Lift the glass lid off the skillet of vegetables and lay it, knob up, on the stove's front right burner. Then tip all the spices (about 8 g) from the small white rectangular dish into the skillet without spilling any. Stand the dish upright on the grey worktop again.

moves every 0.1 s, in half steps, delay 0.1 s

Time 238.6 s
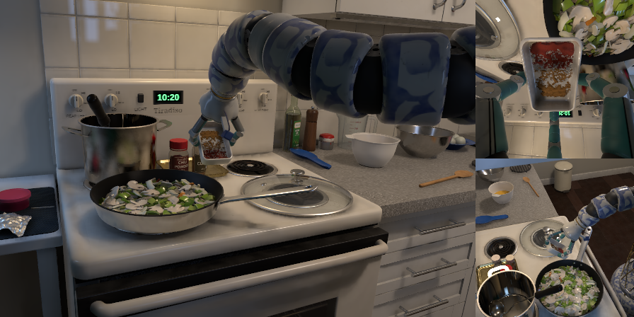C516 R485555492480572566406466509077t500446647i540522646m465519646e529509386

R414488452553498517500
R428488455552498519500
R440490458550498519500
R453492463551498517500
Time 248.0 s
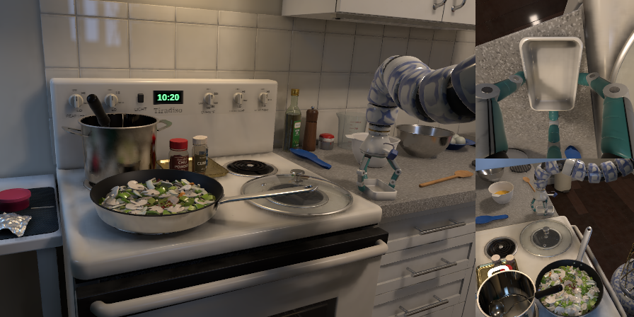C516 R605597532500600500407500536079t500444646i542522646m464518646e599522466

R500464496t500487500i513508500m481512500
R500438496i514509500m482512500e485466505
R498416496t500496500i510507500e479446508
R500400498t500503500i503503500e477428512
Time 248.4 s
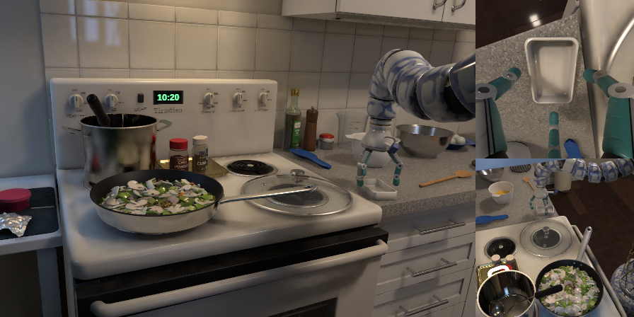C516 R605590532500600501406499535109t500432646i554529647m448528647e597520465

R502396498t500505500i500501500
R502410500m500501500
R502432498
R500460498
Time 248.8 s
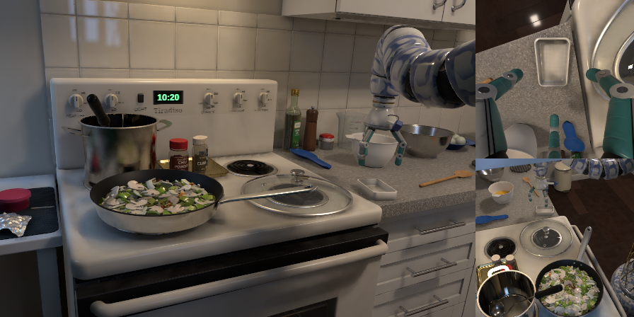C516 R605577532500600501407499536110t500437646i555531647m445531646e593510466

hold
Re504464504
hold
R502494498
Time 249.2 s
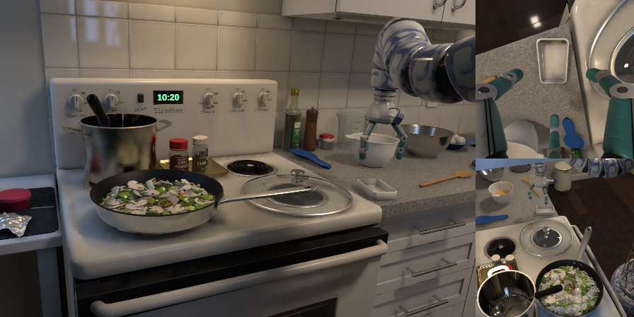C516 R605572532500600500407500536109t500437646i555531647m446531646e592507467

R500496496
R502496496500500500500
hold
hold
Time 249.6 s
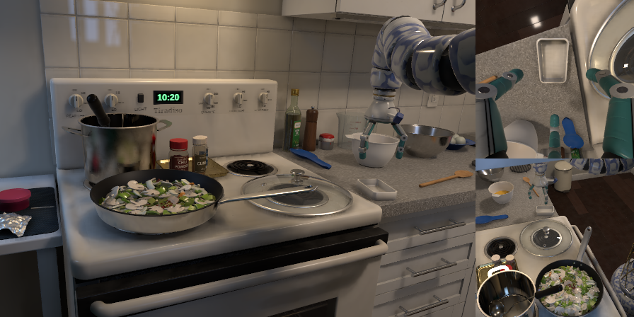C516 R605572532500600500406500535109t500437646i555531647m446531646e592504467

hold
hold
hold
hold
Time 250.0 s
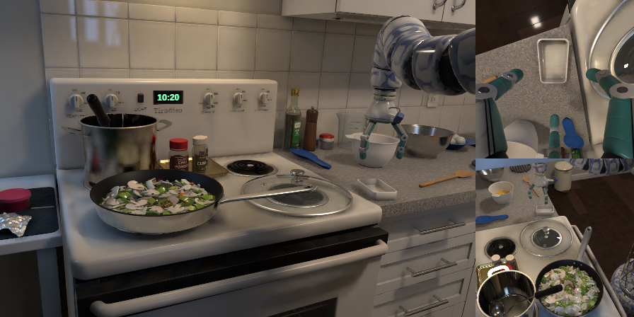C516 R605572532500600500406500535109t500437646i555531647m446531646e592504467

hold
hold
hold
hold
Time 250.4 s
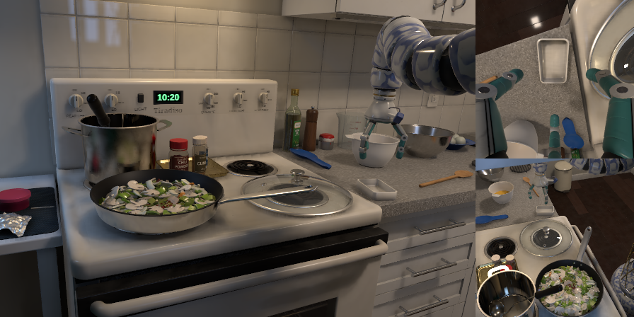C516 R605572532500600500406500535109t500437646i555531647m446531646e592504467

done
